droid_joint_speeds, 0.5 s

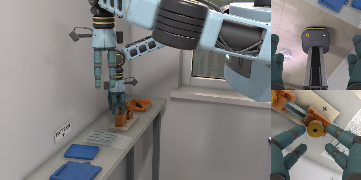R joints 50 74 -70 85 81 -70 -91, 442 -467 87, 0 0 -100, -20 98 0, 32, tips 18 -24 131, 19 25 131, -19 24 131, -19 -24 131. L joints 103 13 -88 78 -78 97 -23, 485 1 359, 0 0 -100, 0 -100 0, 112, tips 19 66 131, 19 -66 131, -19 -66 131, -19 66 131. Torso joints 786. Base. Camera 478 938 618, -8 -95 -30, -100 8 1

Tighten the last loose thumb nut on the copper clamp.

[-0.01, 0.11, -0.05, 0.20, -0.01, 0.05, -2.00, 0.82, 0.000, 0.010, 0.000, 0.000, -0.011, 0.000, 0.000, -0.010, 0.000, 0.000, 0.014, 0.000, 0.00, 0.00, 0.00, 0.00, 0.00, 0.00, 0.00, 0.00, 0.000, 0.000, 0.000, 0.000, 0.000, 0.000, 0.000, 0.000, 0.000, 0.000, 0.000, 0.000, 0.000, 0.000, 0.000, 0.000]
